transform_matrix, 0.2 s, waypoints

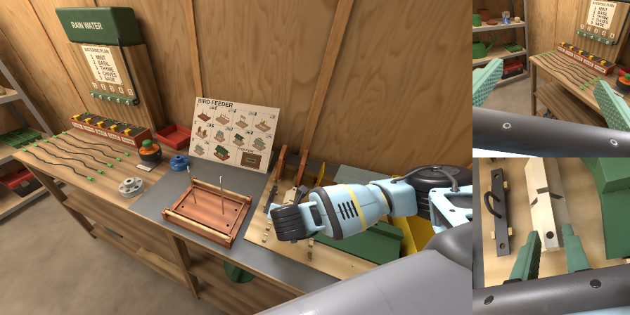R 405 -300 59, 51 -44 -74, -65 -76 0, 27. L 285 556 436, 98 19 -9, 17 -97 -16, 110. Base. Head -16 38. Camera 99 -24 592, 76 -22 -62, -28 -96 0
right matrix: 0.563 -0.648 0.513 0.405 -0.475 -0.762 -0.441 -0.300 0.676 0.005 -0.737 0.059; gripper: 0.027
left matrix: 0.117 0.170 0.979 0.285 -0.146 -0.972 0.186 0.556 0.982 -0.165 -0.088 0.436; gripper: 0.110
base: 0.000 0.000 0.000
head: -0.286 0.664

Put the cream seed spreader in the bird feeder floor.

right matrix: 0.564 -0.647 0.513 0.407 -0.475 -0.763 -0.439 -0.302 0.675 0.004 -0.737 0.052
left matrix: 0.117 0.170 0.978 0.285 -0.146 -0.971 0.186 0.556 0.982 -0.165 -0.088 0.436
